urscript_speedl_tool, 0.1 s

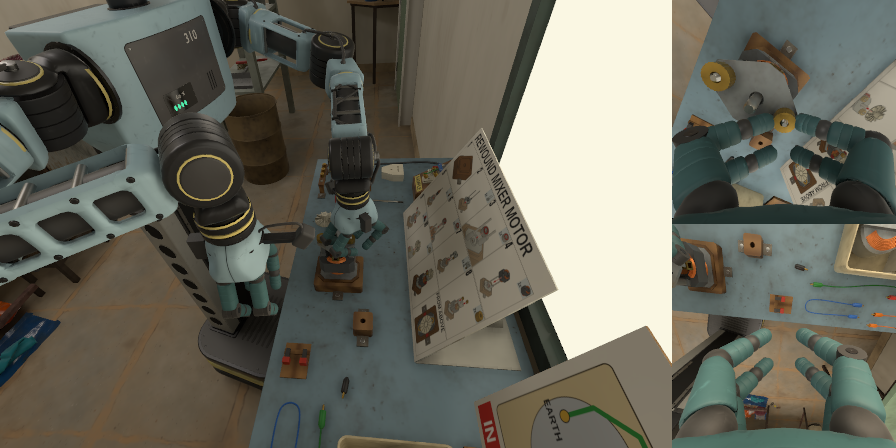R -134 368 241, 0 100 -1, 2 -1 -100, 24, tips 19 -20 131, 19 20 131, -19 21 131, -19 -20 131. L 4 494 427, 0 100 0, 86 0 51, 15, tips 18 16 110, 19 -16 110, -19 -14 109, -19 14 109. Base. Camera 619, -5 70 71, 100 7 0

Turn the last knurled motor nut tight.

speedl(in_tool([0.000, 0.000, 0.000, 0.00, 0.00, 0.00]), a=5) # right
rq_move(200) # right
set_thumb([0.000, 0.000, 0.000]) # right
set_index([0.000, 0.000, 0.000]) # right
set_middle([0.000, 0.000, 0.000]) # right
set_ring([0.000, 0.000, 0.000]) # right
speedl(in_tool([0.000, 0.000, 0.000, 0.00, 0.00, 0.00]), a=5) # left
rq_move(229) # left
set_thumb([0.000, 0.000, 0.000]) # left
set_index([0.000, 0.000, 0.000]) # left
set_middle([0.000, 0.000, 0.000]) # left
set_ring([0.000, 0.000, 0.000]) # left
set_base([0.000, 0.000, 0.00])
